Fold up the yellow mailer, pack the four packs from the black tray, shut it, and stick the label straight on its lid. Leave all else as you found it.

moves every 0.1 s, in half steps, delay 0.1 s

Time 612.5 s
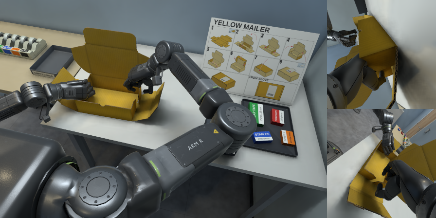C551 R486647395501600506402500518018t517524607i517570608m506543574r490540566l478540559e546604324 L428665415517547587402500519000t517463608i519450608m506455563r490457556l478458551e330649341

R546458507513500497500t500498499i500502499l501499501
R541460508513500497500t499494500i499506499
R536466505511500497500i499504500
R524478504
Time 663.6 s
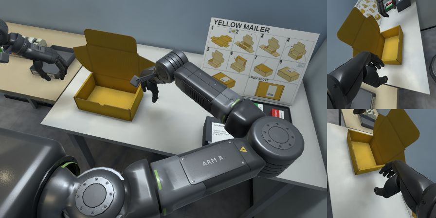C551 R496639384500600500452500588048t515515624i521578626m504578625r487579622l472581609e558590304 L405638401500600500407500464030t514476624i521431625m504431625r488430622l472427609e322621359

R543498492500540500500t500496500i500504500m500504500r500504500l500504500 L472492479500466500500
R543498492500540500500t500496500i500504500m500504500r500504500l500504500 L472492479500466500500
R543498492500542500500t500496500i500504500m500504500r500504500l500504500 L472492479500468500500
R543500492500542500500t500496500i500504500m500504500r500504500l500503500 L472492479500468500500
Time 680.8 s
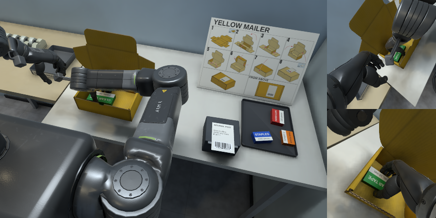C551 R442669407500600500518500598065t515506625i521587626m504586625r487587622l473587609e512604359 L408636398500600500430500428031t514476624i521431625m504431625r488430622l472427609e324617354

R502436499l500502500
R500408498e505450503
R514390495t500502500m500499500e516438500
R534390488t500506500i499497500m500498500e535436492
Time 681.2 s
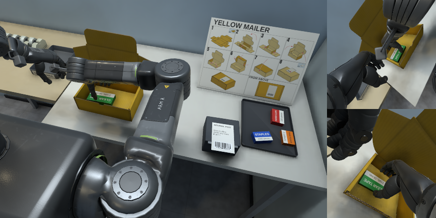C551 R442656407500600501518499598064t515507625i521587626m504586625r487587622l473589609e513599359 L408635398500600500430500428031t514476624i521431625m504431625r488430622l472427609e324617354

R566414478500502502500t500500499i499500500m500499500r500498500l500499500e563452481
R594448470t500504500i500497500m500498500e585472468
R617480464498504500500t500499500i500499500m500499500e604488454
R623492463498504500500t500503500r500499500l499501499e603494446
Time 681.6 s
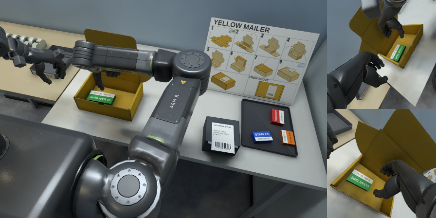C551 R455642403499600501519499598059t515510624i521585626m504585625r487586622l474585610e524590356 L408636398500600500430500428031t514476624i521431625m504431625r488430622l472427609e324617354

R621496461500504500500t500508500i500497500m500498500r500498500l499501499e608498435
R620496460500504500500t500501500i500500499m500499500l499502499e601498427
R621496461t500504500i500497500m500498500r500497500l499501498e597500417
R621496463t500497500i500499500l499501499e591500410
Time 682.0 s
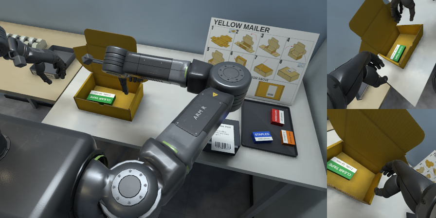C551 R478641396499600501521500598053t515515625i521583625m504583625r487584622l474583611e545589344 L408635398500600500430500428031t514476624i521431625m504431625r488430622l472427609e324617354

R623498463500502500500i500498500m500498500e587502400
R621498461t500498500l499500499e579502394
R623496461500500500500i500499500r500499500e573502384
R621496461498496500500m500499500e564504380
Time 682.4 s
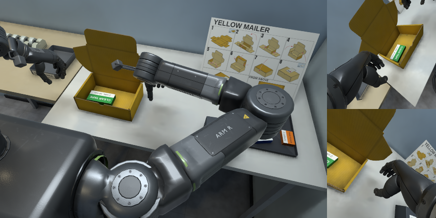C551 R501641389499600501522499597053t515513624i521581625m504581625r487582622l473583610e562589325 L408636398500600500430500428031t514476624i521431625m504431625r488430622l472427609e324617353

R621498463498494500500e554504376
R621500463500492500500
R620498465500490498500
R622500465500488500500
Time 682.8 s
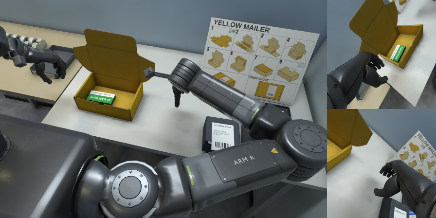C551 R524641382499600500518500598053t515513624i521581625m504581625r487582622l472583609e572590302 L408635398500600500430500428031t514476624i521431625m504431625r488430622l472427609e324616353

R622500465500486500500
R622500465500486500500
R622500465500486498500
R620500467500486498500
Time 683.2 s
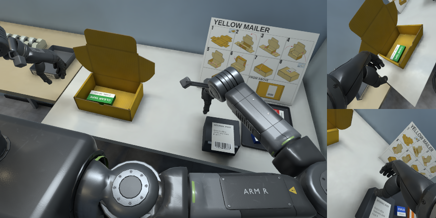C551 R547641376499600500509500600053t515513624i521581625m504581625r487582622l472583609e576592281 L408635398500600500430500428031t514476624i521431625m504431625r488430622l472427609e324617353

R620502465500488498500
R620500465500488500500
R622500465500486500500
R622500465500486500500
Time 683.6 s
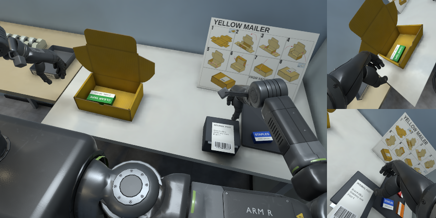C551 R570642370499600500501500600053t515513624i521581625m504581625r487582622l472583609e575592268 L408635398500600500430500428031t514476624i521431625m504431625r488430622l472427609e324617353

R618508466500486498500
R609520470500490498500
R589534475500492498500
R565538481
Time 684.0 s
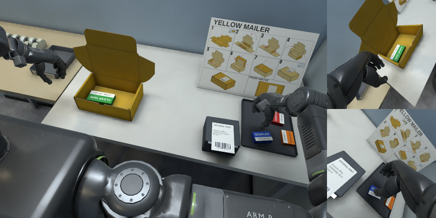C551 R593645363499600501493499600053t515513624i521581625m504581625r487582622l472583609e574592265 L408635397500600500430500428031t514476624i521431625m504431625r488430622l472427609e324617353

R538530489
hold
R502504499
hold
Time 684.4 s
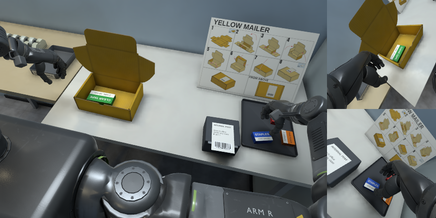C551 R600650362499600501492499600053t515513624i521581625m504581625r487582622l472583609e575593267 L408635398500600500430500428031t514476624i521431625m504431625r488430622l472427609e324617353

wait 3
R496496501
R493496502
hold
hold
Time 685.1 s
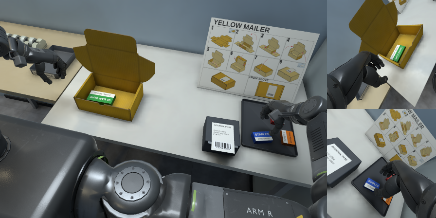C551 R599650362499600501492499600053t515513624i521581625m504581625r487582622l472583609e575593267 L408635398500600500430500428031t514476624i521431625m504431625r488430622l472427609e324617353

hold
R500520498
R503542497498500500500
R505570495
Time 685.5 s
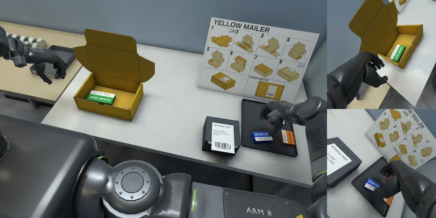C551 R599652362499600501492499600053t515513624i521581625m504581625r487582622l472583609e575593267 L408635397500600500430500428031t514476624i521431625m504431625r488430622l472427609e324617353

R505578497
R500574498
R498554500500502498500
R498528500
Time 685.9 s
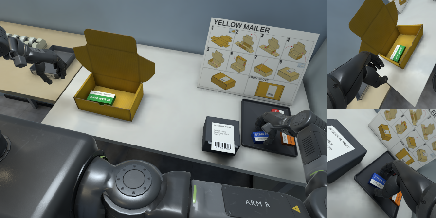C551 R600666361499600500492500600053t515513624i521581625m504581625r487582622l472583609e575594270 L408635398500600500430500428031t514476624i521431625m504431625r488430622l472427609e324617353

hold
hold
Rt500502500i500497500m500497500r500497499l500496500
Rt500508500i500492500m500492500r500491499l500491500
Rt500502500i500499500m500499500r500494500l500494500
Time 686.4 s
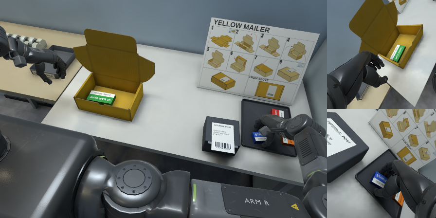C551 R600669361500600500493500600052t515513624i521580625m504580625r487581622l472582609e575595270 L408635398500600500430500428031t514476624i521431625m504431625r488430622l472427609e324617353

Rt500507500i500497500m500499500r500495500l500496500
Rt500502500i500496500m500497500r500498500l500497500
Rt500504500r500496500l500496500
Rt500504500i500495500m500495500
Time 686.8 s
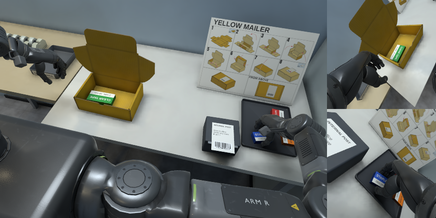C551 R600669361500600500493500600041t515519625i521575626m504576625r487574622l472575609e575595270 L408635398500600500430500428031t514476624i521431625m504431625r488430622l472427609e324617353

Rt500502500i500499500m500501500r500495500l500496500
Rt500508498i500496499m500500499r500499500
Rt501513497i500494498m500498499r500498500
Rt501515496i500493498
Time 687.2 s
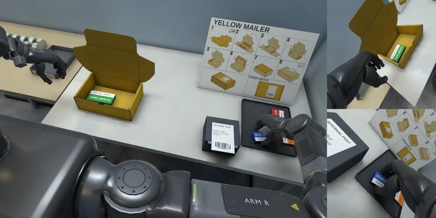C551 R600668361500600500493500600038t515520625i521572626m504574625r487571622l472571609e575595270 L408635398500600500430500428031t514476624i521431625m504431625r488430622l472427609e324617353

Rt500514497i500491498m500497499r500497499
Rm500497500
hold
hold
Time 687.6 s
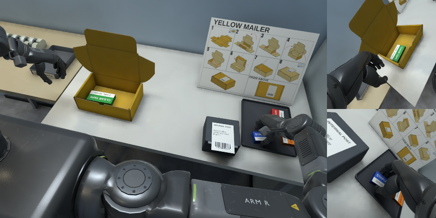C551 R600669361500600500493500600035t516522624i521572625m504572625r487571622l472570609e575595270 L408635398500600500430500428031t514476624i521431625m504431625r488430622l472427609e324617353

R498478501
R496456501
R486424505500502500500
R471404507500506500500
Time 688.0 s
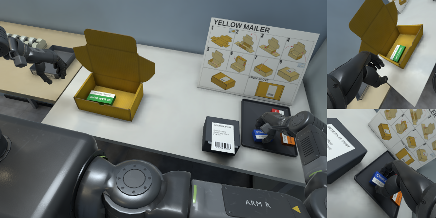C551 R600664361500600500493500600035t516522624i521572625m504572625r487571622l472570609e575594270 L409635398500600500430500428031t514476624i521431625m504431625r488430622l472427609e324617353

R451394512500510500500
R433400518500512500500
R414428523500512500500
R398456530500510500500
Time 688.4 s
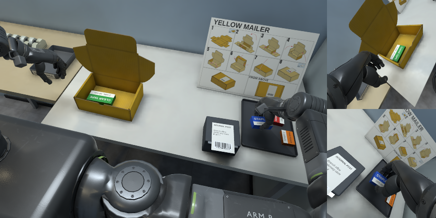C551 R590645364500600500499500600035t516522624i521572625m504572625r487571622l472570609e574592265 L408635397500600500430500428031t514476624i521431625m504431625r488430622l472427609e324617353

R384480532500510502500
R381490536500510502500
R378496535500510502500t498513498m500497499
R380496533500510500500
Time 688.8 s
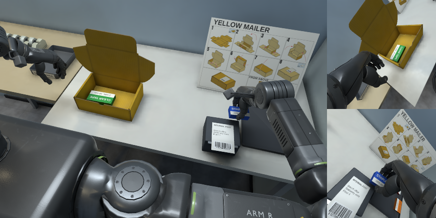C551 R569642370500600500506500600035t516522624i521572625m504572625r487571622l472570609e575592267 L408635397500600500430500428031t514476624i521431625m504431625r488430622l472427609e324617353

R380496533500510500500e507500560
R380496533500510502500
R382496534500510502500
R380496533500512502500
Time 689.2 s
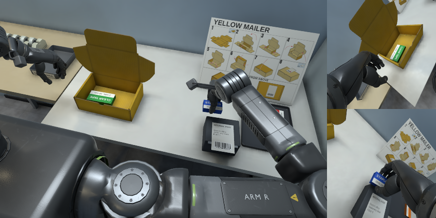C551 R547641376500600499512500599035t514521625i521571625m504572625r487571622l472570609e576593278 L408635398500600500430500428031t514476624i521431625m504431625r488430622l472427609e324617354

R380496533500512500500
R380496533500510500500t501514497i500493499r501497499
R380498533500508500500e472500619
R382500534502506500500e462498618
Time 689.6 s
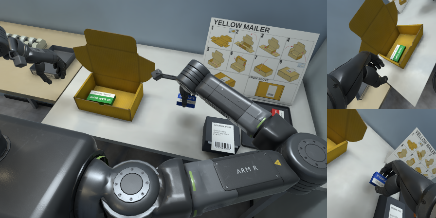C551 R524641382500600499519501598035t515521624i521572625m504572625r487571621l472570609e574594297 L408635398500600500430500428031t514476624i521431625m504431625r488430622l472427609e324617354

R380502533502506500500e453500620
R382504534e441506619
R382508534e434508613
R384508534500498500500e425506607
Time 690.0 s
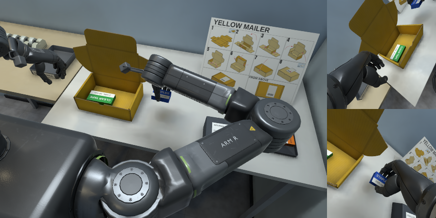C551 R501642389500600500523500597035t515522624i521572625m504572625r488571621l472570609e565594320 L408636398500600500430500428031t514476624i521431625m504431625r488430622l472427609e324617354

R384512532500496500500e419508599
R386512533500496500500e415510590
R388510533500496500500e411510581
R393510531500496500500e412508570
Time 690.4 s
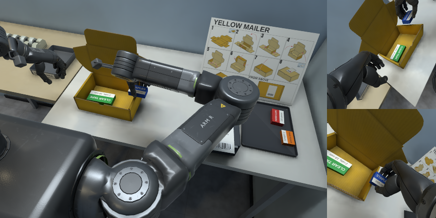C551 R479645396500600500521500598035t515522624i521572625m504572625r488571621l472570609e550596339 L408635398500600500430500428031t514476624i521431625m504431625r488430622l472427609e324617354

R414508523e429506552
R438506517502498500500
R469500509
hold
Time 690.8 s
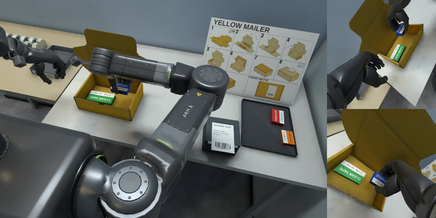C551 R463646400501600500519500598035t515522624i521572625m504572625r488571621l472570609e535597350 L408636398500600500430500428031t514476624i521431625m504431625r488430622l472427609e324617353

Rr500498500
hold
hold
R500498498
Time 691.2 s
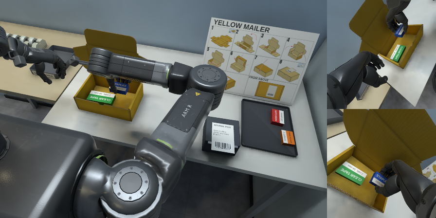C551 R463646401500600500519500598035t515522624i521572625m504572625r488571622l472570609e534597351 L408635398500600500430500428031t514476624i521431625m504431625r488430622l472427609e324617354

hold
R503498497
hold
hold
R503498497
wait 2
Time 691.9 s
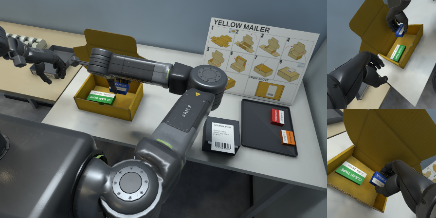C551 R463646400500600500519500598035t515522624i521572625m504572625r488571622l472570609e534597351 L408636398500600500430500428031t514476624i521431625m504431625r488430622l472427609e324617354

R501516502
R503538505
R503562505
R503570503
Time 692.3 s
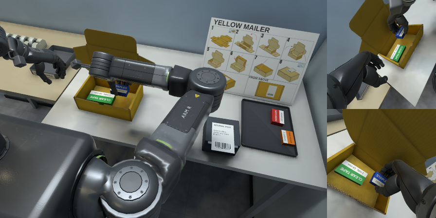C551 R463651401501600500519500598035t515522624i521572625m504572625r488571622l472570609e534599351 L408636398500600500430500428031t514476624i521431625m504431625r488430622l472427609e324617354

R502574500e495536497
R500570498
R501552496
R501536496
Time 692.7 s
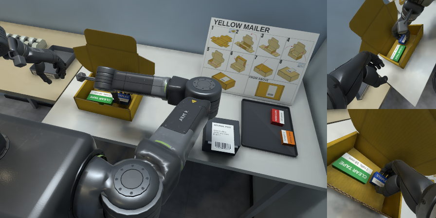C551 R463665402500600500519500598035t515522624i521572625m504572625r488571622l472570609e533606350 L408635398500600500430500428031t514476624i521431625m504431625r488430622l472427609e324616353

R502518499
hold
hold
hold
Rt500507499i500496500m500498500r500499500
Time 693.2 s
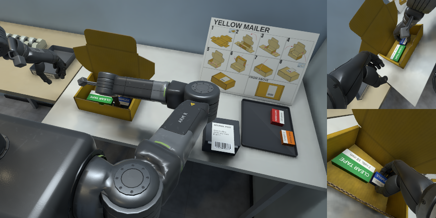C551 R464669402500600500519500598037t515520625i521572626m504572625r487572622l472570609e533609349 L408636398500600500430500428031t514476624i521431625m504431625r488430622l472427609e324616353

Rt500499500i500499500m500499500r500499500
Ri500501500m500501500r500501500l500501500
Rt500499500i500502500m500502500r500502500l500502500
Rt500499500i500503500m500503500r500503500l500503500
Rt500498500i500503500m500503500r500503500l500504500
Rt500493500i500505500m500505500r500507500l500510500
Rt500495500l500508500
Rr500504500l500506500
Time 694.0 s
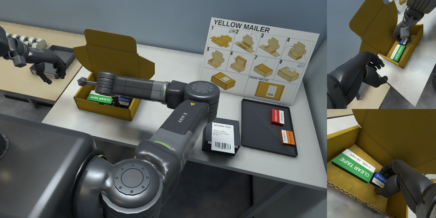C551 R463669402500600500519500598046t515516625i521577626m504577625r487577622l473578609e533609349 L408636398500600500430500428031t514476624i521431625m504431625r488430622l472427609e324616353

Rl500502500
R501488496
R501468496
R500438498
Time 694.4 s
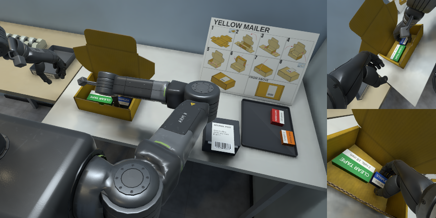C551 R463668401500600500519500598050t515514625i521579626m504579625r487580622l473582609e533609349 L408636398500600500430500428031t514476624i521431625m504431625r488430622l472427609e324616353

R502410500e507450506
R511394497t500499500i500502500m500502500r500502500l500502500e514438502
R525390490e527436492
R548412481t500496500i500505500m500505500r500504500l500503500e543452478
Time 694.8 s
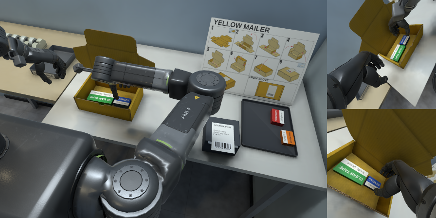C551 R464651401500600500519500598051t515514625i521580626m504580625r487581622l473583609e534601350 L408635398500600500430500428031t514476624i521431625m504431625r488430622l472427609e324616353

R570444475498502501500l500503500e559470461
R586474470498504501500t500495500i500504500m500504500r500504500l500504500
R588488469500504500500t500496500i500504500m500504500r500504500l500504500
R588496469500504500500t500495500i500504500m500504500r500505500l500504500
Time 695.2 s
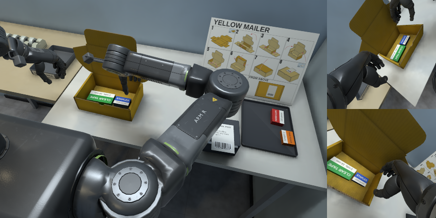C551 R477641397500600500520500598060t515509625i521584626m504584625r487585622l472587609e545594344 L408635398500600500430500428031t514476624i521431625m504431625r488430622l472427609e324616354

R588496471t500495500i500505500m500505500r500505500l500504499
R594496470500504500500t500495500i500505500m500505500r500505500l500504499e564494426
R603496468t500495500i500505500m500505500r500505500l500504498e565492413
R611496470500504500500t500495500i500505500m500505500r500505500l500505498e563494405
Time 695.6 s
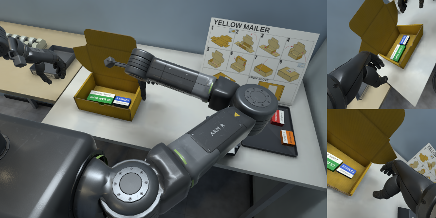C551 R495641392500600500523500597072t515504625i521590626m504590625r487591622l473592608e557595331 L408636398500600500430500428031t514476624i521431625m504431625r488430622l472427609e324617353

R618496474e557498399
R623498480500504500500t500497500i500503500m500503500r500503500e551498395
R624498484l500501500
R624498490
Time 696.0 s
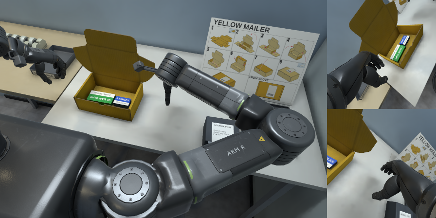C551 R517641388500600500524500597081t515499625i521595626m504595625r487595622l473596607e569594312 L408635398500600500430500428031t514476624i521431625m504431625r488430622l472427609e324616353

R623498494500502500500
R624498499
R624500499
R622500498
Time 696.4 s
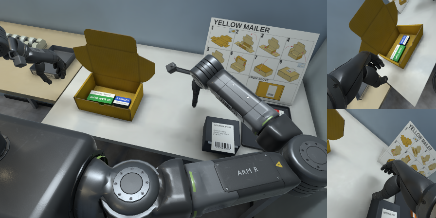C551 R541641387499600500525500597082t515498625i521596626m504595625r487596622l473595607e574594296 L408635398500600500430500428031t514476624i521431625m504431625r488430622l472427609e324616353

R622500498500502498500
R622498498
R622500498
R623500496500502500500e502494484
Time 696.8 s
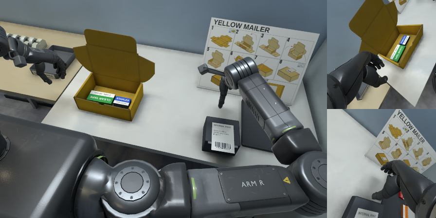C551 R564641387500600500526500597082t515498625i521596626m504595625r487596622l473595607e575594287 L408635398500600500430500428031t514476624i521431625m504431625r488430622l472427609e324616353

R622500498e501492496
R622498498
R622498498500502498500
R622500498
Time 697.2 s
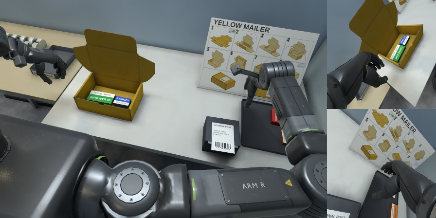C551 R587641387499600500527501596082t515498625i521596626m504595625r487596622l473595607e575593285 L408635398500600500430500428031t514476624i521431625m504431625r488430622l472427609e324617354

R622498498
R616506499
R610522497
R591534498500502498500
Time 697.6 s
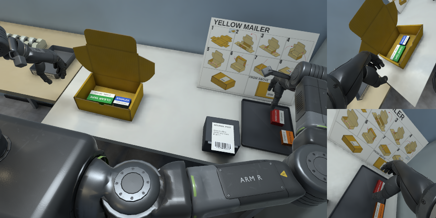C551 R610643387499600500527501596082t515498625i521596626m504595625r487596622l473595607e575594291 L408635398500600500430500428031t514476624i521431625m504431625r488430622l472427609e324617354

R566538498
R538528497
R517514496
hold
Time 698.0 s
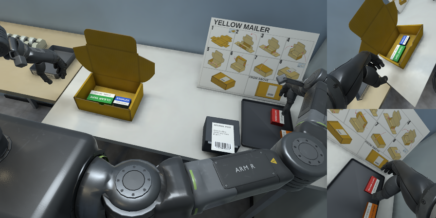C551 R622649387500600500528500596082t515498625i521596626m504595625r487596622l473595607e573597300 L409635398500600500430500428031t514476624i521431625m504431625r488430622l472427609e324617354

hold
R496496499
R496498499
R496510501
